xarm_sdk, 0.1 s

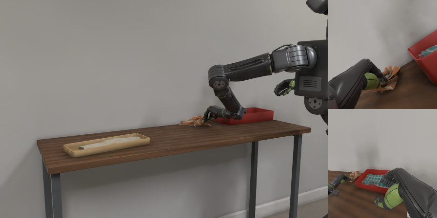R 430 -148 189, 9 76 -64, 99 0 13, 45, tips 15 17 124, 21 77 126, 4 77 125, -13 78 121, -27 79 110. L 569 259 40, 67 13 -73, -71 -15 -68, 0, tips 12 -46 124, 20 -47 125, 2 -50 127, -12 -47 122, -27 -49 109. Base. Camera -851 1285 376, 88 -45 -16, -46 -89 0
right.set_servo_cartesian([430.0, -147.7, 188.5, 168.7, -49.2, 98.4])
right.set_gripper_position(399)
right.move_thumb(15.1, 17.1, 124.3)
right.move_index(21.0, 77.2, 125.7)
right.move_middle(3.9, 77.1, 125.3)
right.move_ring(-12.6, 77.6, 121.4)
right.move_little(-27.3, 79.2, 109.6)
left.set_servo_cartesian([568.9, 259.3, 39.8, -136.8, -0.6, -78.7])
left.set_gripper_position(0)
left.move_thumb(11.6, -45.6, 124.5)
left.move_index(20.4, -47.1, 124.5)
left.move_middle(2.0, -49.9, 126.8)
left.move_ring(-12.3, -46.9, 121.8)
left.move_little(-27.2, -49.0, 109.1)
base.move(0.0, 0.0, 0.0)

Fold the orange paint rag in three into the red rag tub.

right.set_servo_cartesian([430.0, -147.8, 188.5, 168.7, -49.1, 98.3])
right.set_gripper_position(400)
right.move_thumb(15.2, 16.9, 124.3)
right.move_middle(3.9, 77.1, 125.2)
right.move_little(-27.3, 79.4, 109.6)
left.set_servo_cartesian([567.6, 259.8, 50.3, -138.7, -0.4, -79.2])
left.set_gripper_position(1)
left.move_thumb(17.2, -69.8, 114.3)
left.move_index(19.5, -35.5, 120.0)
left.move_middle(4.5, -40.1, 121.9)
left.move_little(-27.2, -49.6, 109.0)
base.move(-0.1, 0.0, 0.0)
